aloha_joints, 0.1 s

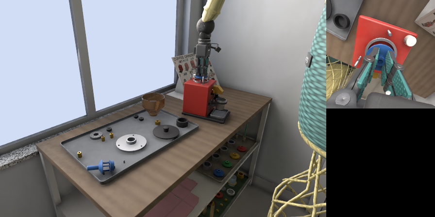R joints 142 22 -18 117 -16 -21 -9, 586 -490 1021, 0 0 -100, -6 -100 0, 17. Torso joints 786. Base. Camera 301 628 1327, 38 -83 -42, -91 -42 1
[2.482, 0.392, -0.317, 2.041, -0.285, -0.362, -0.163, 0.15, 0.786, 0.000, 0.000, 0.000]

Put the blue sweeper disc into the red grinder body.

[2.473, 0.394, -0.316, 2.040, -0.285, -0.354, -0.163, 0.08, 0.786, 0.000, 0.000, 0.000]
